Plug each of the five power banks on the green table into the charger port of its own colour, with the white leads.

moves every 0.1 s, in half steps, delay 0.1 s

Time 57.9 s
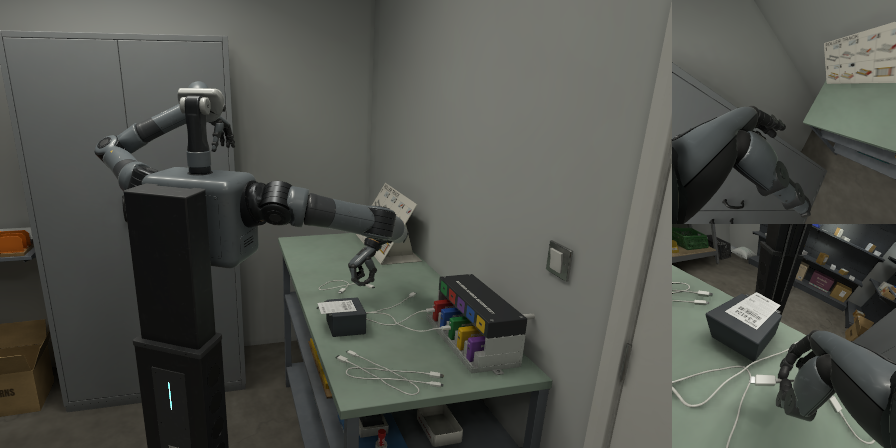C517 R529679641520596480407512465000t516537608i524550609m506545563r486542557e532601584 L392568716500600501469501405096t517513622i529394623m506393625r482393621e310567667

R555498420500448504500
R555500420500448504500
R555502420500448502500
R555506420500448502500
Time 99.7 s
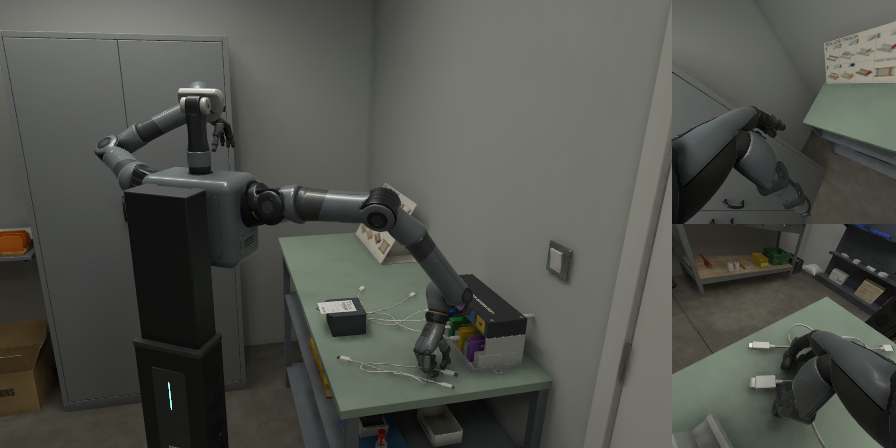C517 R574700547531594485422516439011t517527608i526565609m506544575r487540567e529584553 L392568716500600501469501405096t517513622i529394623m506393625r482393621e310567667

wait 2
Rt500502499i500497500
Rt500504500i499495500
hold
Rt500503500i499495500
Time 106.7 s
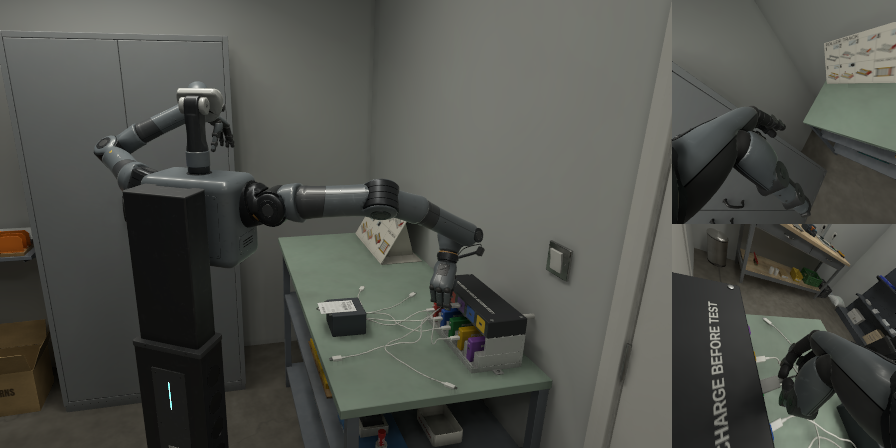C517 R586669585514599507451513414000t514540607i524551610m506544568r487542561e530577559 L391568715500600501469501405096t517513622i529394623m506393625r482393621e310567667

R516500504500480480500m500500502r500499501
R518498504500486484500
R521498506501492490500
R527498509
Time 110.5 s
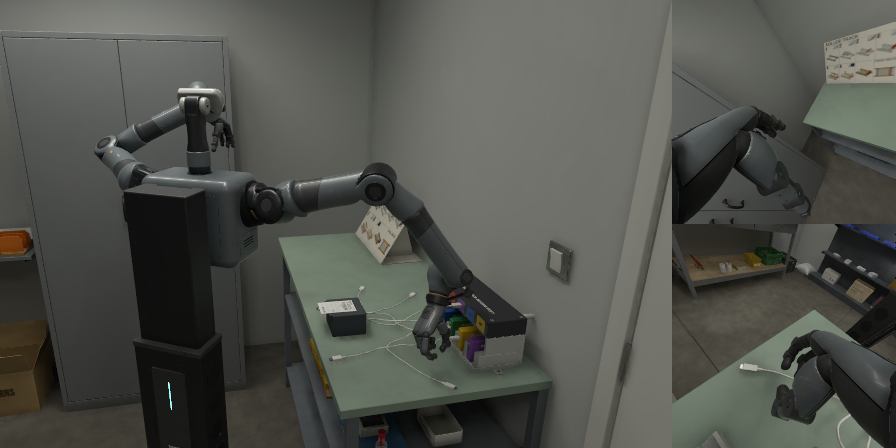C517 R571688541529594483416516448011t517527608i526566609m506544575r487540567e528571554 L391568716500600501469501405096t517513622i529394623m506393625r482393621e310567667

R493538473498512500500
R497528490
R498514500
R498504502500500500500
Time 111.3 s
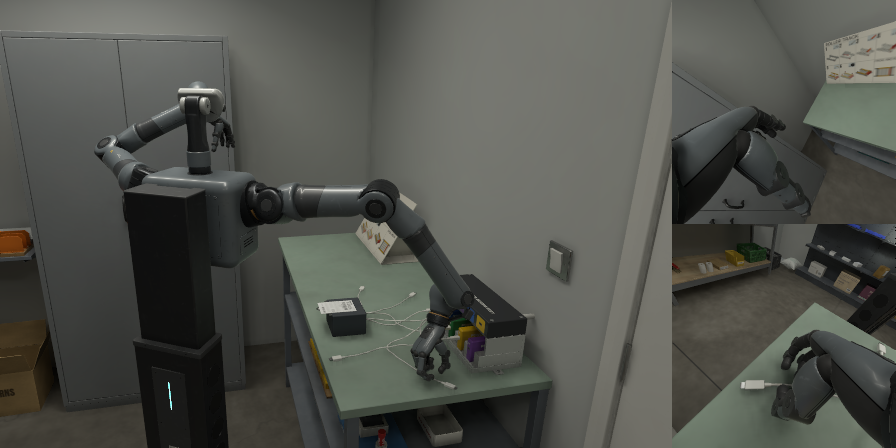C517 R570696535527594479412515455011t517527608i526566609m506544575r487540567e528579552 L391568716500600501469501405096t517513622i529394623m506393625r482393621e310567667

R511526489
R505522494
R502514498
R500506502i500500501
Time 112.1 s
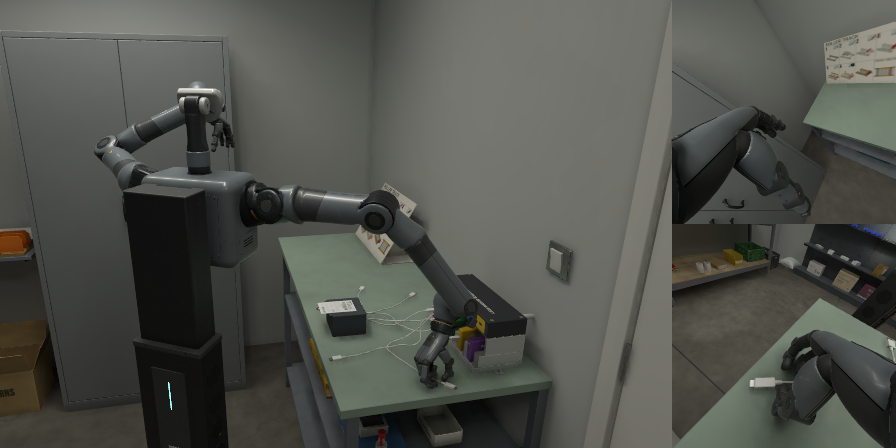C517 R572700534527594479412515456010t517527608i526564608m506544575r487540567e529584550 L391568716500600501469501405096t517513622i529394623m506393625r482393621e310567667

Ri500496501
Ri500496501
Rt500502500i500496501
Ri500496501
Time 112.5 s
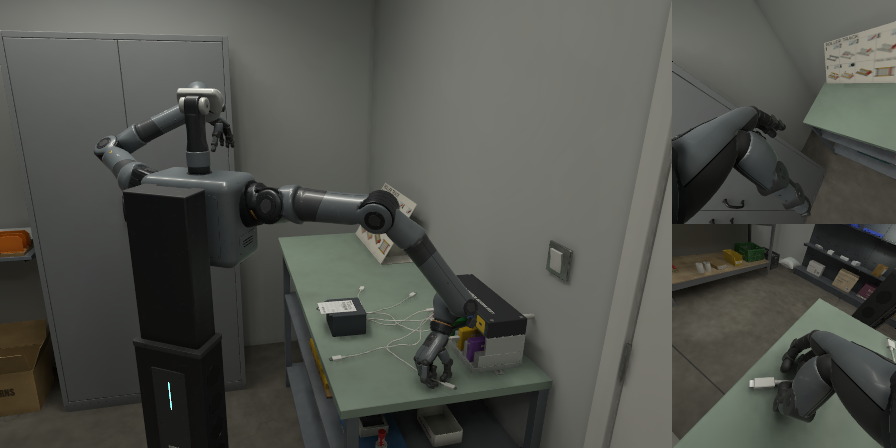C517 R571700534526594479412515456004t517532608i525561608m506544575r487540567e529584550 L391568716500600501469501405096t517513622i529394623m506393625r482393621e310567667

Rt500502500i500496501
Rt500503500i500496501
Rt500504500i500496501
Rt500504500i500496501
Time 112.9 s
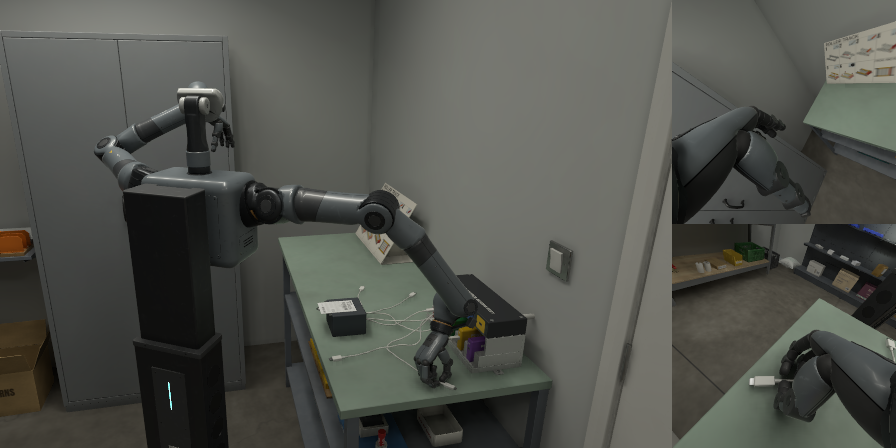C517 R571700534527594479412515456000t517535608i525555609m506544575r487540567e529584550 L391568716500600501469501405096t517513622i529394623m506393625r482393621e310567667

Rt500504499i500495500
Rt500504500
Rt500499500i500499500
Rt500504498i500496498m500500499r500500499
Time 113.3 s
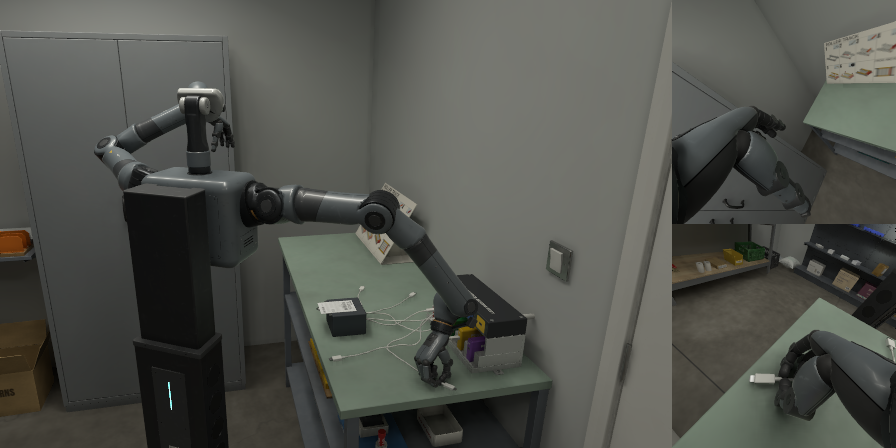C517 R572700534527594479412515456000t518537608i524552609m506544575r487540567e529584550 L391568716500600501469501405096t517513622i529394623m506393625r482393621e310567667

R500504500m500500498r500500498
R502494500m500500497r500500497
R500484500
R500468500
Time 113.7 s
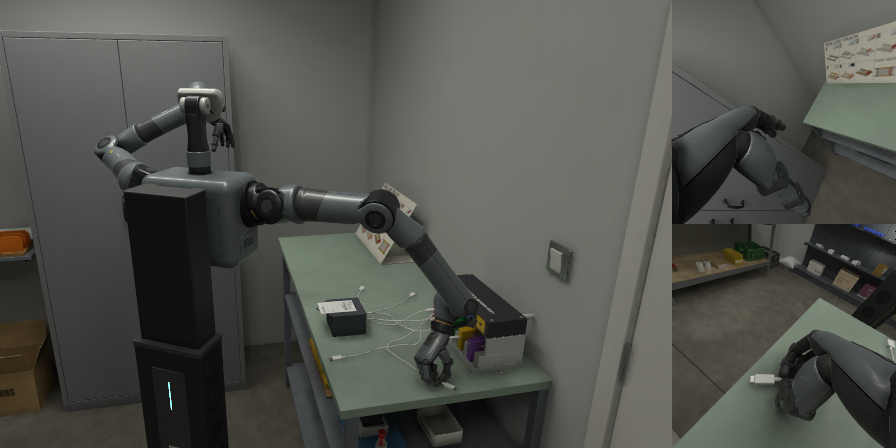C517 R572699534527594479412515456000t517537608i524551609m506544572r487541564e529583551 L392568716499600501469501405096t517513622i529394623m506393625r482393621e310567667

R498458502m500500499r500500499
R500452500m500500498r500500498
R500458500r500501498
R500474500m500500498
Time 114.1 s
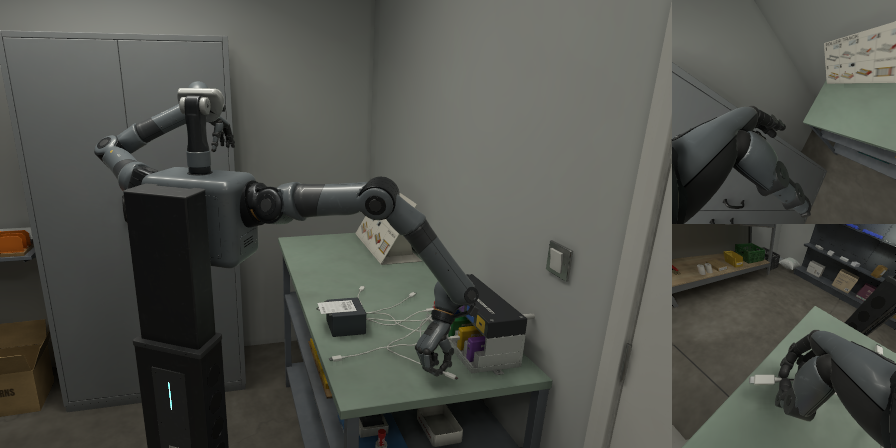C517 R572690534527594479412516456000t517537608i524551609m506544570r487541562e528574553 L391568716500600501469501405096t517513622i529394623m506393625r482393621e310567667

hold
hold
hold
hold
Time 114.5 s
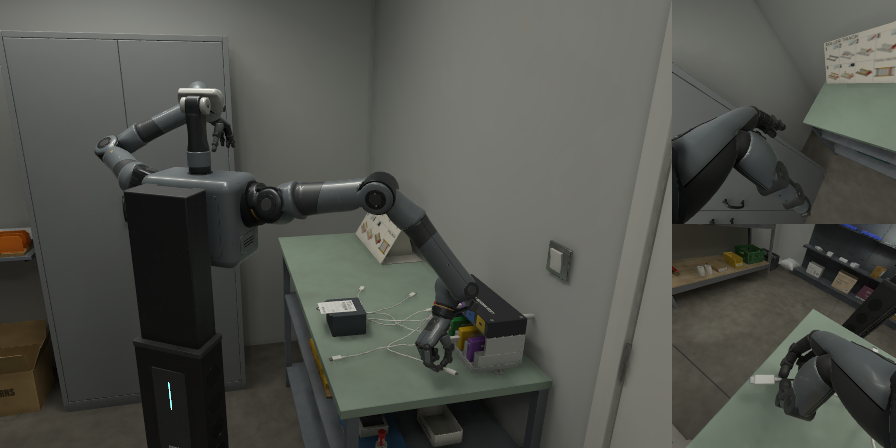C517 R572689534527594479412515456000t517537608i524551609m506544569r487541561e528573553 L392568716499600501469501405096t517513622i529394623m506393625r482393621e310567667

hold
R499498506500490498500
R500496514502478498500
R502492520504466498500
R501488526504458498500
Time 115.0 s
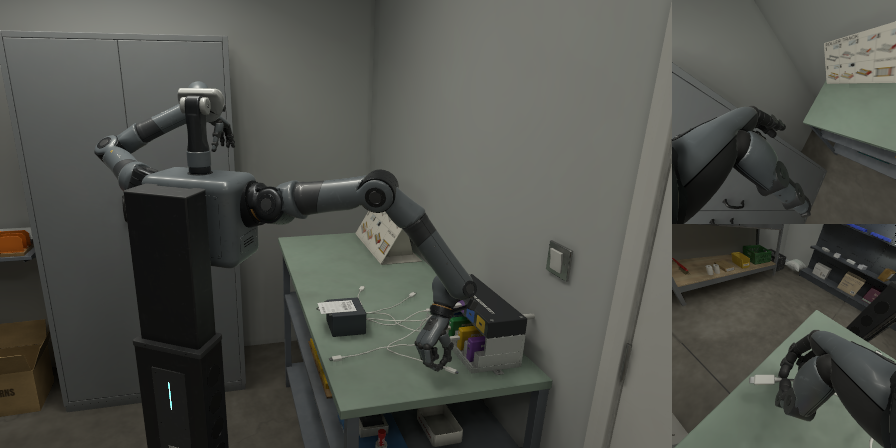C517 R572689536529594482415516449000t517537608i524551609m506544569r487541561e528571554 L392568716499600501469501405096t517513622i529394623m506393625r482393621e310567667

R501488528504454498500
R501488530504452500500
R501488528506450501500
R503490528506452501500
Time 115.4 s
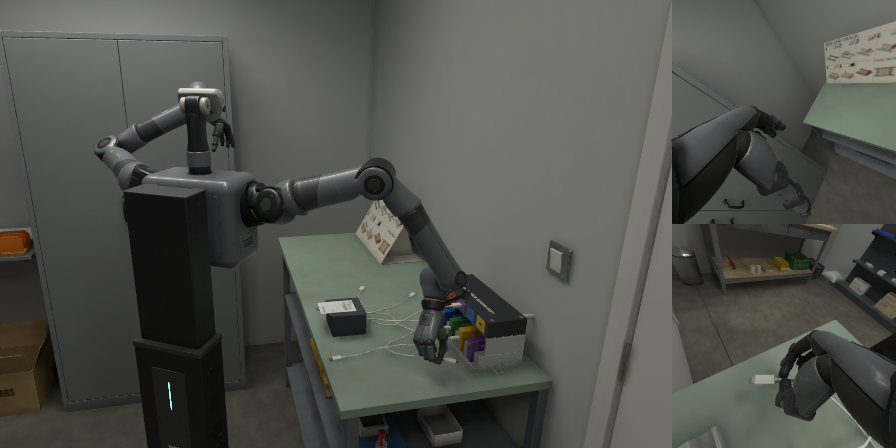C517 R572686543533594498441519422000t517537608i524551609m506544569r487541561e526561558 L391568716499600501469501405096t517513622i529394623m506393625r482393621e310567667

R505492527504456500500m500500501
R509494527504460500500r500499501
R515502524504466500500
R522510521504474500500
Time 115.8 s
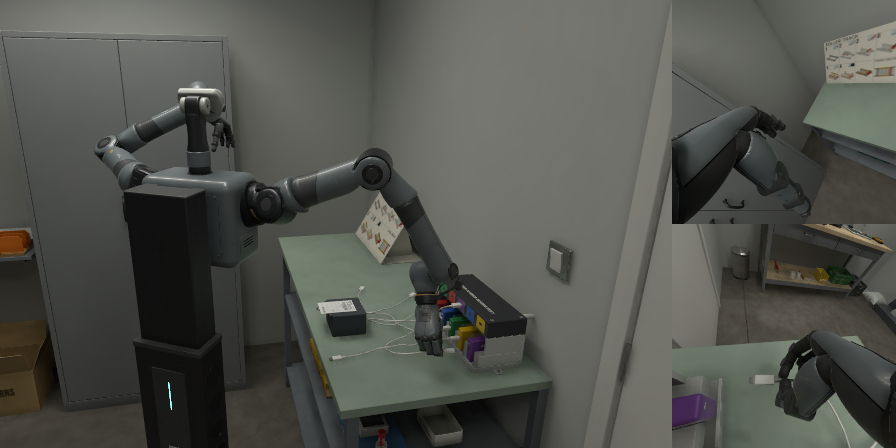C517 R574684549531594512469522408000t517537608i524551609m506544570r487541562e525558560 L391568716499600501469501405096t517513622i529394623m506393625r482393621e310567667

R523514513502486500500r500500499
R521512506500494500500m500500499r500501499
R512508503
hold
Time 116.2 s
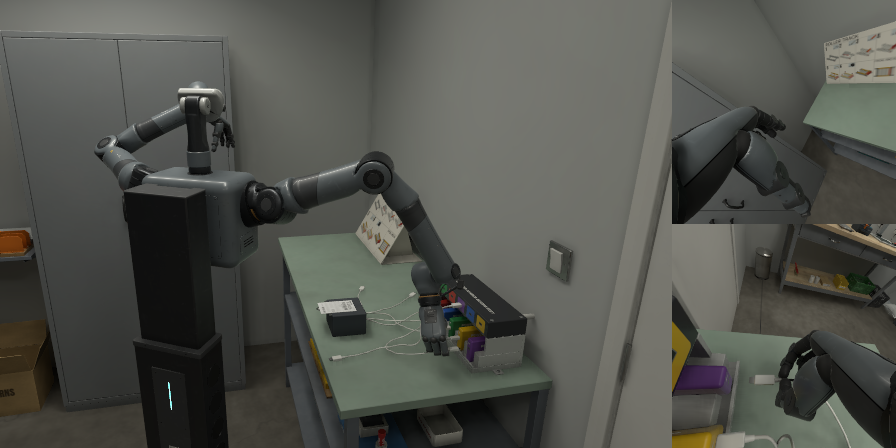C517 R578687552529594516478523405000t517537608i524551609m506544569r487541561e526562558 L392568716499600501469501405096t517513622i529394623m506393625r482393621e310567667

hold
hold
R500500500
R502502500502500498500
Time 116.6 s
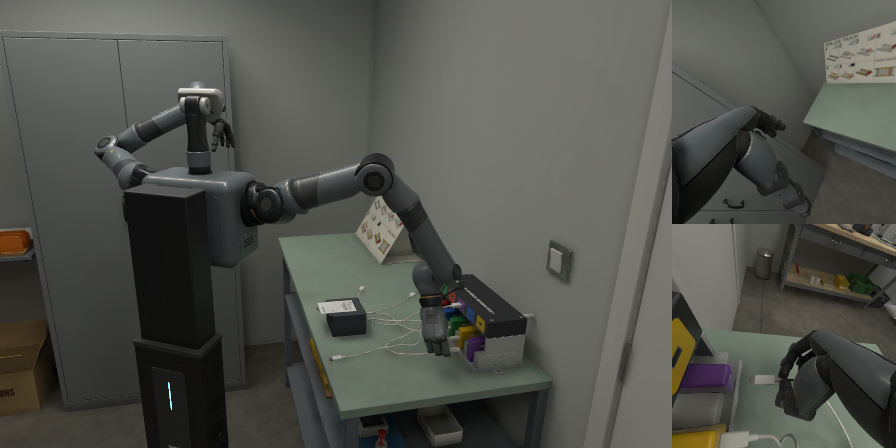C517 R578687552530594516478523405000t517537608i524551609m506544569r487541561e526562558 L391568716500600501469501405096t517513622i529394623m506393625r482393621e310567667

R508504501507498495500
R516504500511498493500
R520502500511498493500
R520502502
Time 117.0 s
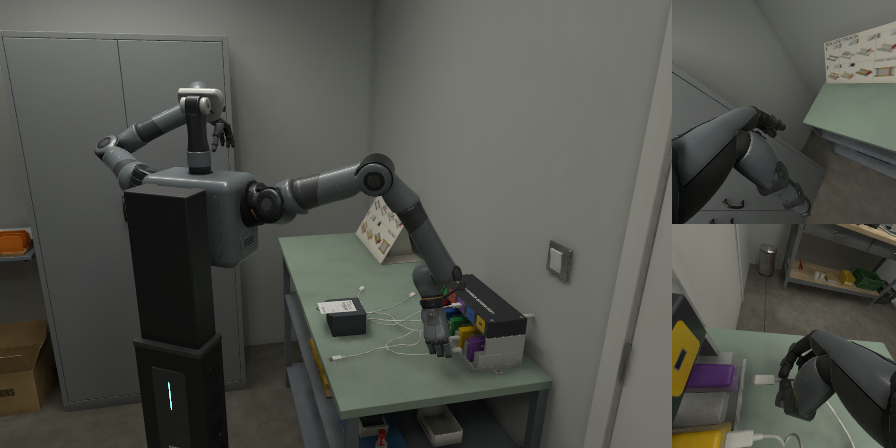C517 R581688553533592521480529406000t517537608i524551609m506544569r487541561e526562558 L392568716499600501469501405096t517513622i529394623m506393625r482393621e310567667

R518500504502500498500
R517500506
R516500504
R515500506
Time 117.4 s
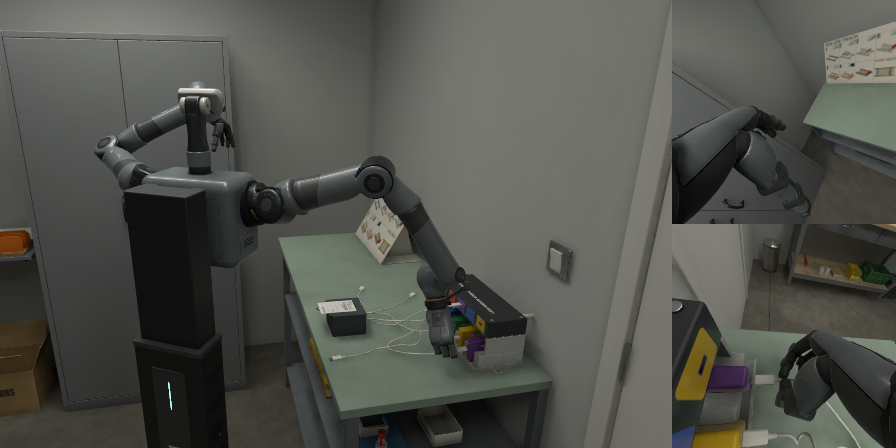C517 R585688553534591523480531407000t516537607i524551609m506544569r487541561e526564557 L392568716500600501469501405096t517513622i529394623m506393625r482393621e310567667

Rt502504498i500496498
Rt503505498i500495497
Rm500500499r500500499
Rt503506498i499494497
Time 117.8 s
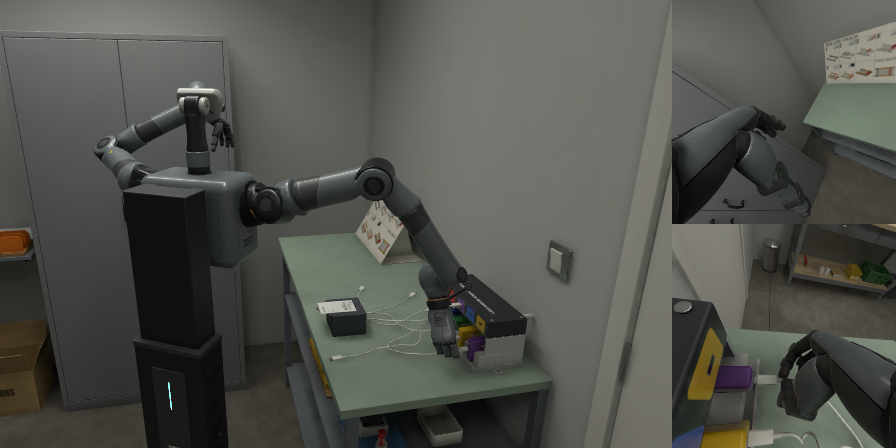C517 R585688554534591523480531407000t515538607i524551609m506544569r487541561e527564557 L391568715500600501469501405096t517513622i529394623m506393625r482393621e310567667

R510498503t503506497i499493496
R513498506t503507497
R515498508t504508496i500492495
R519498508i499491494
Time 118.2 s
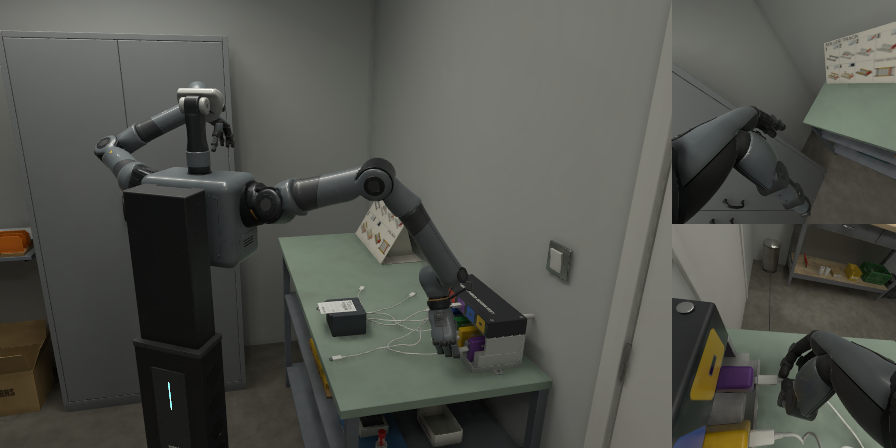C517 R586688554533591523480531407000t514539607i524551609m506544568r487541560e527565557 L391568715500600501469501405096t517513622i529394623m506393625r482393621e310567667

R523498509
R525498511t505509496i499490494m500501499r500500499
R523500511
R523500511t505510495i499489493m500500499
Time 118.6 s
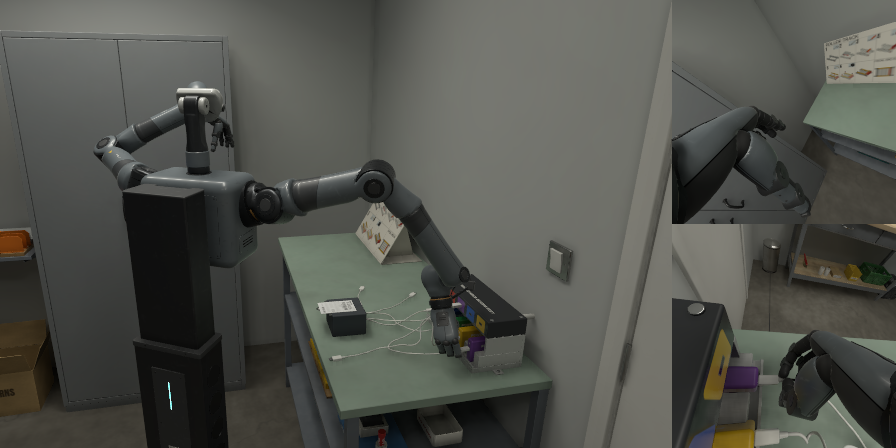C517 R587688554533592522480530407000t513539607i524552609m506544567r487541560e527566556 L391568715500600501469501405096t517513622i529394623m506393625r482393621e310567667

hold
R517500508t506511495i499487492m500500498r500501499
R512500503502498498500
R508500501t506512494i499486491r500501498
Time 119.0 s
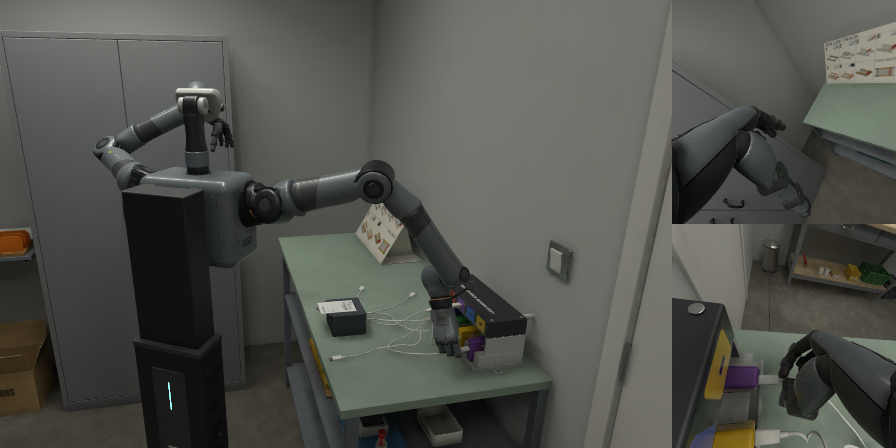C517 R587688554534591523480531407000t513540607i524552609m506544566r487542559e527566556 L391568715500600501469501405096t517513622i529394623m506393625r482393621e310567667

R502500498
Rt506514492i499485489m500500499
hold
hold
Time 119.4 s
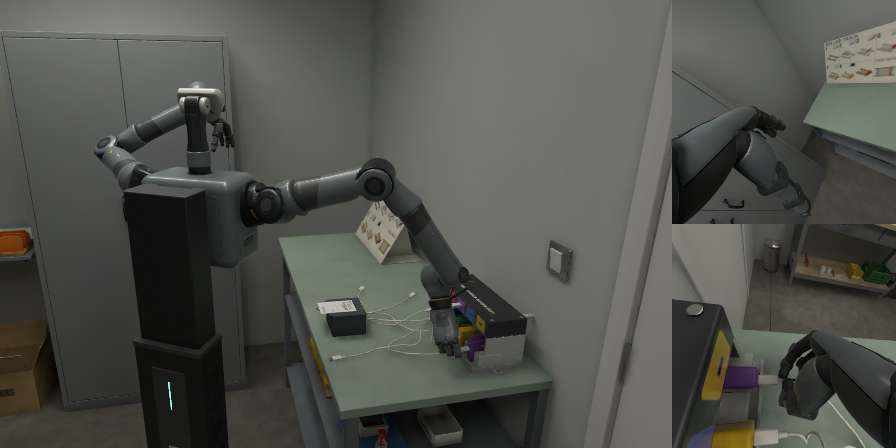C517 R587688554534591523480531407000t513539607i524551609m506544564r486543557e527565557 L391568716500600501469501405096t517513622i529394623m506393625r482393621e310567667

Rt506512493i499487490
Rt505503498i500498496m500500504r500499504
R502502500t504492500i501510499m500499509r500499505 L502500500
R502500502t503488502i502514500m500500509r500498508
R502500500t502486503i501515501r500499506
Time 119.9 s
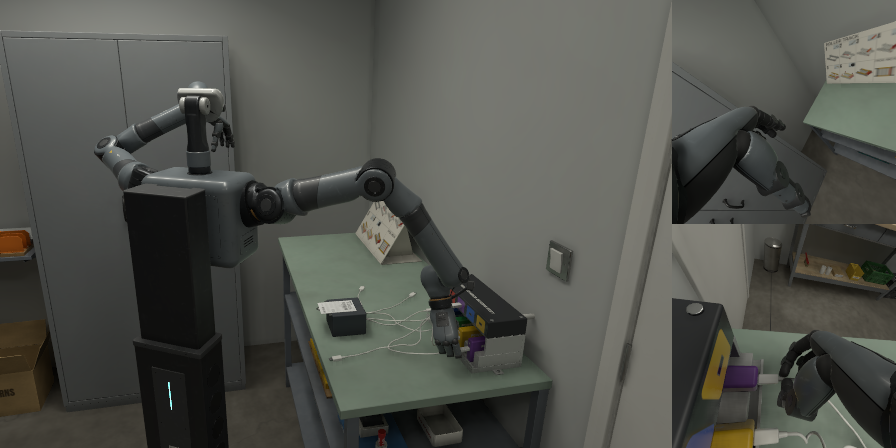C517 R587688554534591524481531407000t516536607i525556608m506543571r487541561e527565557 L391568716500600501469501405096t517513622i529394623m506393625r482393621e310567667

Rt501493501i501507501m500500503r500499504
hold
Rt500501499i500499500
R496496500
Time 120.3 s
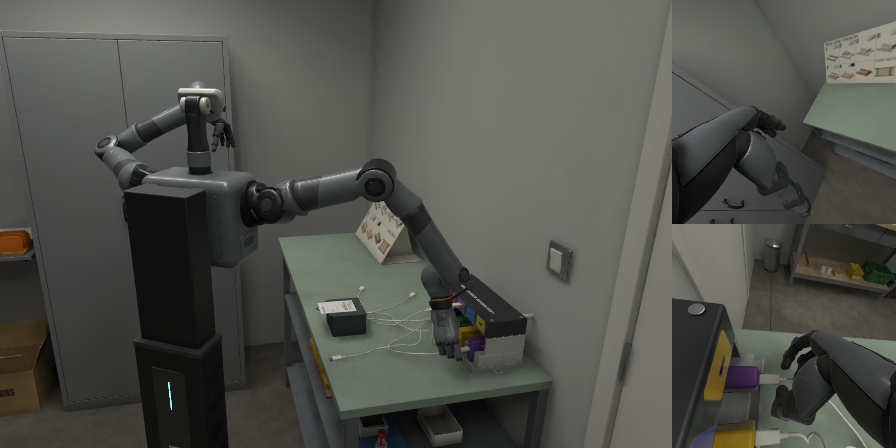C517 R587688554534591524481531407012t518527608i526566609m506544575r487540567e527565557 L392568716500600501469501405096t517513622i529394623m506393625r482393621e310567667

R492490499
R486478496
R478468496
R478464496
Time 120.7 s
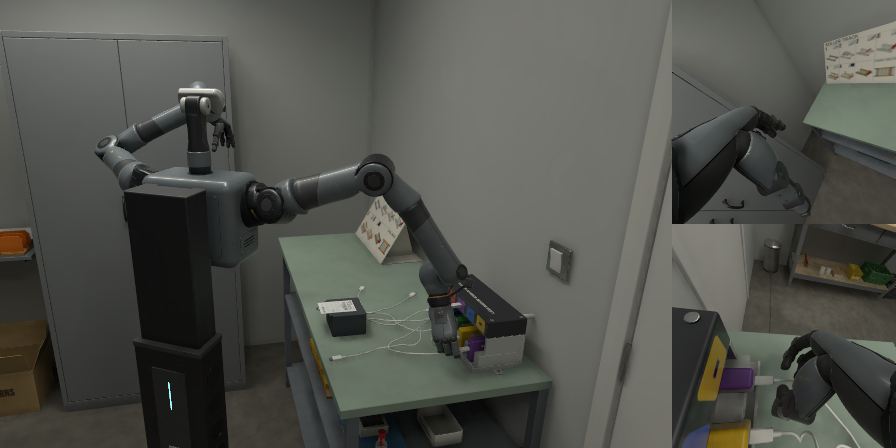C517 R584684553534591524481531407011t517527608i526566609m506544575r487540567e525559559 L392568716499600501469501405096t517513622i529394623m506393625r482393621e310567667

R480468496
R488478497
R494492497
hold
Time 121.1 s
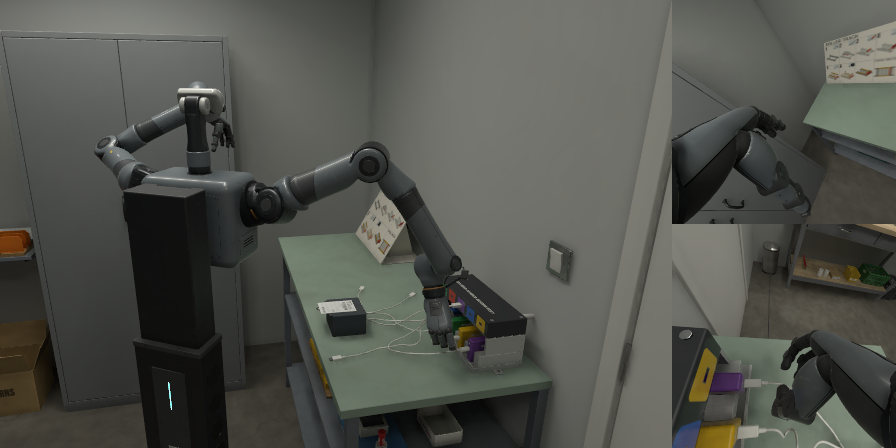C517 R581679552534591523481531407011t517527608i526566609m506544575r487540567e523554561 L391568716500600501469501405096t517513622i529394623m506393625r482393621e310567667

hold
hold
B500500495
B500500481
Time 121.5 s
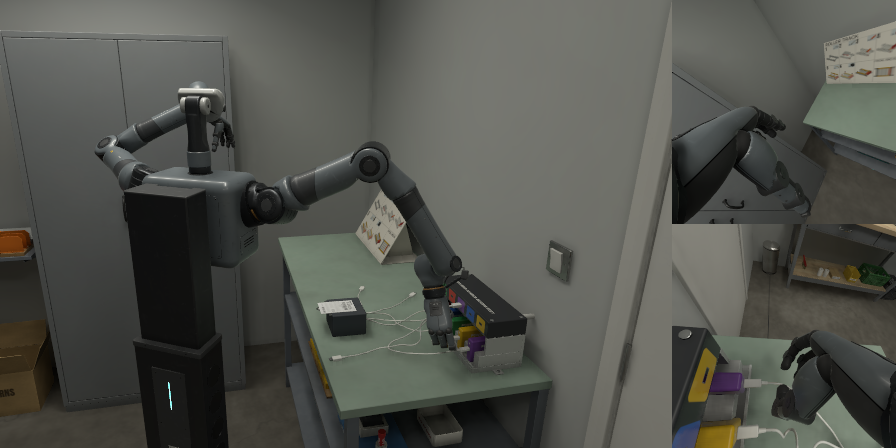C517 R581679552534591523480531407011t517527608i526566609m506544575r487540567e523554561 L392568716500600501469501405096t517513622i529394623m506393625r482393621e310567667

B500500462
R500502496 L504500498 B500500447
R503502494 B500500445
L504498496 B500500456
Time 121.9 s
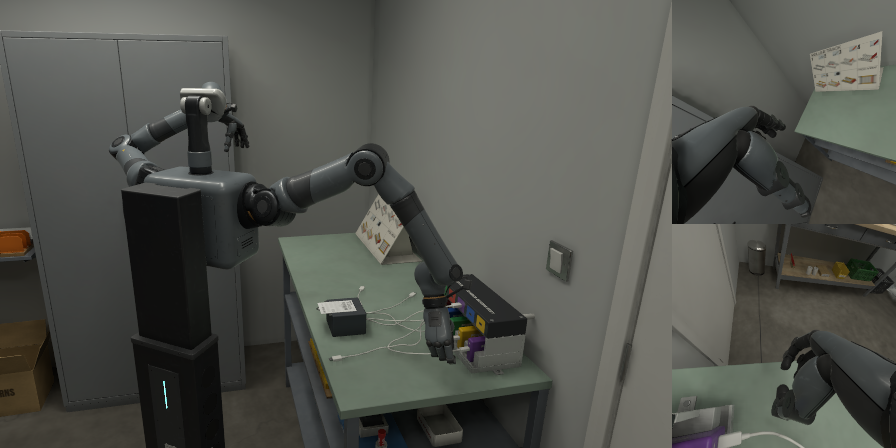C517 R577679528537591519468531411011t517527608i526566609m506544575r487540567e520554545 L411568716500600501457501410096t517513622i529394623m506393625r482393621e324568679

B500500476
R498496504
R497496508 L491502505
hold
